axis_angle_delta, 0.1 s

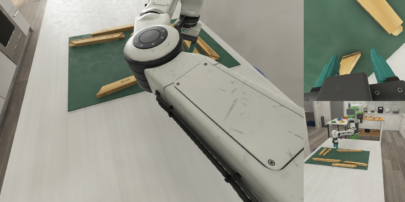R 931 -124 68, 0 0 -100, -72 -69 0, 66. Base. Camera 509 171 427, 52 -19 -83, -34 -94 0

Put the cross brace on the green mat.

position: 0.9 -5.3 -0.4; rotation: 0.00 0.00 1.00 20.5
base: 0.0 0.0 0.0
